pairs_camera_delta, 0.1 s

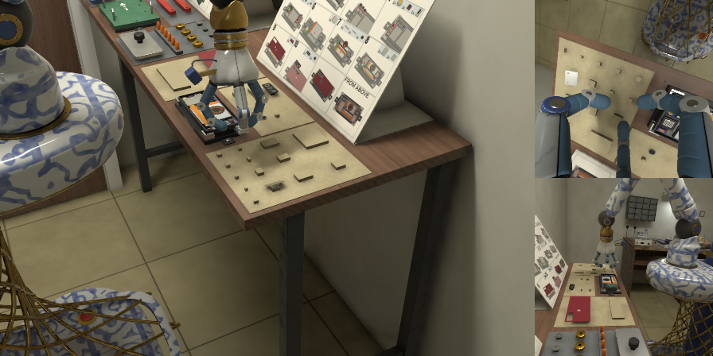R -53 -87 1100, 6 94 33, -25 -31 92, 40, tips 0 -28 133, 25 14 133, -24 13 132. Base. Camera 1436, -2 -80 -60

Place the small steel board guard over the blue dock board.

position x=+28 y=+28 z=-37 rotation rx=-3.9 ry=-2.5 rz=-3.3 grip=+1 thumb thumb_x=+0 thumb_y=+0 thumb_z=+0 index index_x=+0 index_y=+0 index_z=+0 middle middle_x=+0 middle_y=+0 middle_z=+0 | base forward=+0 left=+0 turn_left=+0.0
